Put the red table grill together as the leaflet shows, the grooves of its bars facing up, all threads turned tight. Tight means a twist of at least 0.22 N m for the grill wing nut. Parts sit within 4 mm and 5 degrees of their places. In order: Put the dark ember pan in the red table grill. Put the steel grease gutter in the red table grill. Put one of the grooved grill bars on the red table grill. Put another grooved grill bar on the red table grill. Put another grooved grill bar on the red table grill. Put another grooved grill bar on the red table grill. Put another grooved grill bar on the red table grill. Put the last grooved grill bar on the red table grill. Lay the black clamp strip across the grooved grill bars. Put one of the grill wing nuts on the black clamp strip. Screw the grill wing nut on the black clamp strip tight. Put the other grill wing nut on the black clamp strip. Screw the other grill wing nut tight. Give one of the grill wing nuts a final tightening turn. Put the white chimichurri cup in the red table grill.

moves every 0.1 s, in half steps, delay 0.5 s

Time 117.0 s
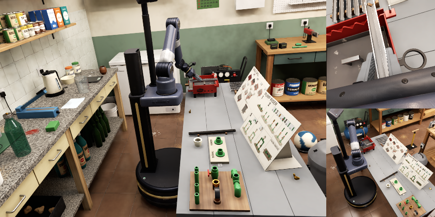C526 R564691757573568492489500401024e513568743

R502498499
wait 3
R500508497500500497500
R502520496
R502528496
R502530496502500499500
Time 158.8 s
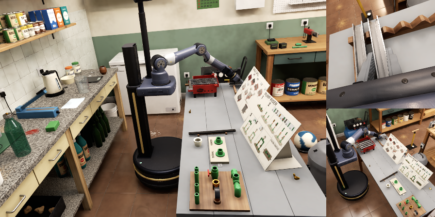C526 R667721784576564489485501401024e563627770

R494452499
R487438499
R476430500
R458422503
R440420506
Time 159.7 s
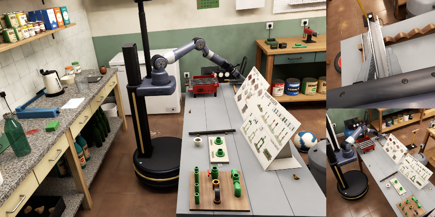C526 R665707784576564489485501401024e560613770

R404448507
R400456508
R395466508500498500500
R394476507
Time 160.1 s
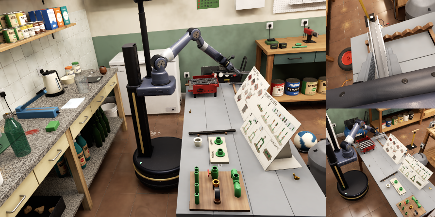C526 R651690786576564490486501401024e551592770

R393488508
R394502510
R395516508500498503500
R397528507
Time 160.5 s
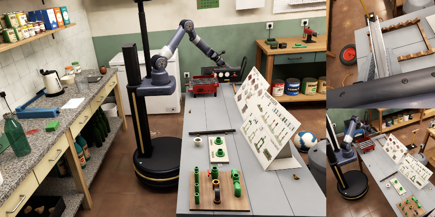C526 R631679788576564490486500401024e538576770

R401540507
R411550507500500500500
R432546504
R450536502500498500500
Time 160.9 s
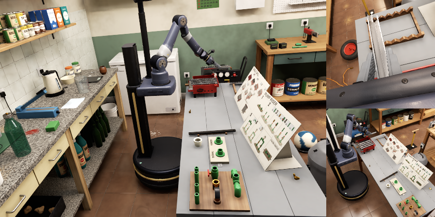C526 R608677791576564490487500401024e526567772

R472520498
R489506498
hold
hold
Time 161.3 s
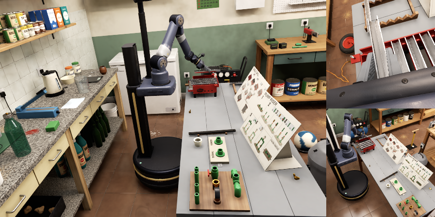C526 R587685793576565491488500401024e521568779

hold
hold
R500498497
hold
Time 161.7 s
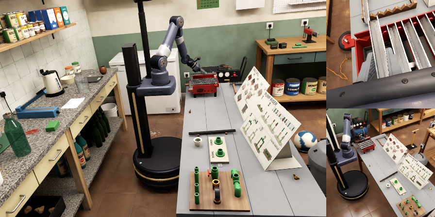C526 R580690793576564492489500401024e521570784

hold
R499500498
hold
R499498498
R499502498
R496514498502500499500
R495524496
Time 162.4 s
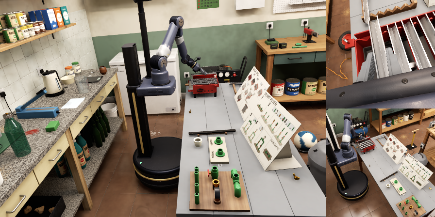C526 R581690793576565492489500401024e521570784

R496530498
R499528498
R498524497
R498518497501500502500
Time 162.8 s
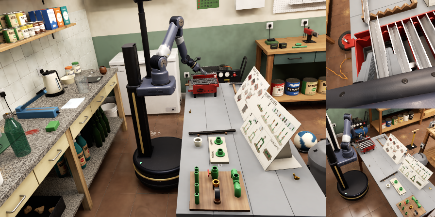C526 R581691793576565492489500401024e521571784

hold
hold
hold
R499498498500500500510
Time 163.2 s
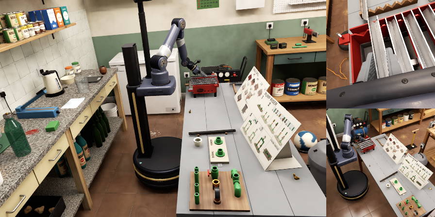C526 R580697793576564492489501401024e525576788

R499498498500500500505
hold
hold
hold
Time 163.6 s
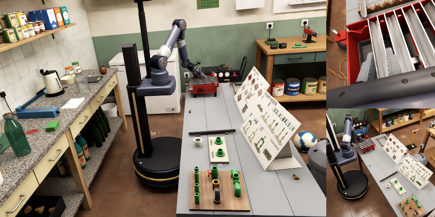C526 R580700793576565492489501401024e527578789

hold
R497492500
R496484498
R494476499
R494468499
R497460500
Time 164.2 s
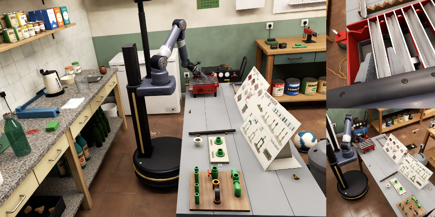C526 R580699793576565492489501401029e526578789

R504456499
R527466500
R554478500
R582490501500502500500
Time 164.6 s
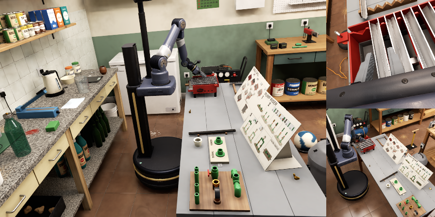C526 R580696793576565492489501401029e524575787

R598500499500502500511
R602508498
R602512498
R602516498500502497500
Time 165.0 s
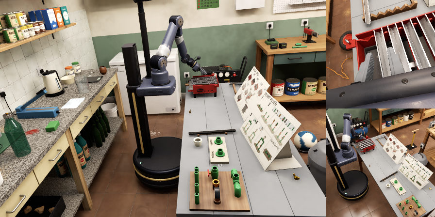C526 R582688793576565492489501401029e520569782

R602518498
R600520499
R599524501500500500500
R599528501
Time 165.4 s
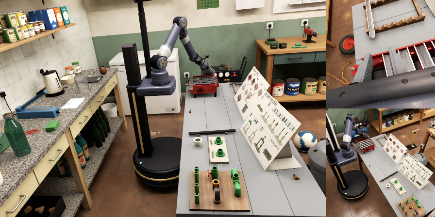C526 R602688794576565491488500401038e529573778

R599530501500502500500
R598532499
R596536500
R590538499
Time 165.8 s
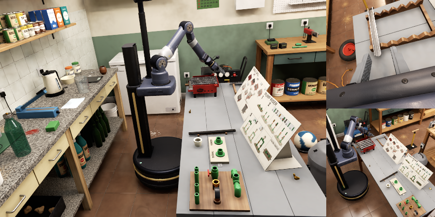C526 R624692794576564490487501401040e540583777

R584538501499502498500
R569532500
R547524501
R522512499
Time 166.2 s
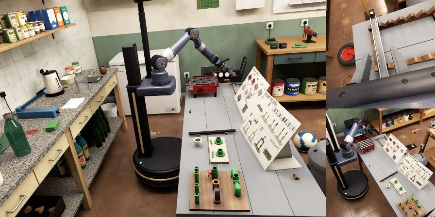C526 R646699794575565489486500401040e551598776

R504504499
hold
hold
R499508498
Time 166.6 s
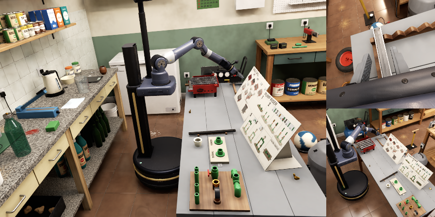C526 R665707794575565488485499401040e559617775

R499520498502500499500
R500528497
R502530499
R500532497
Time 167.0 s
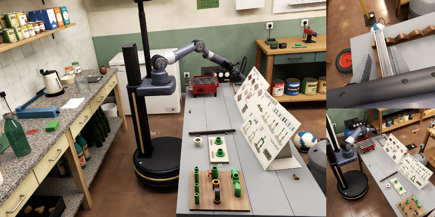C526 R668709794576564488485500401040e560621775

R500528497
R499524498
R500516500
R499508498
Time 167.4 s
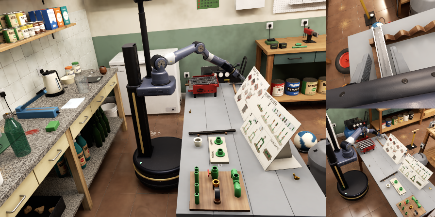C526 R668714794576564489485500401040e561624775

hold
hold
R497496500500500500460
hold
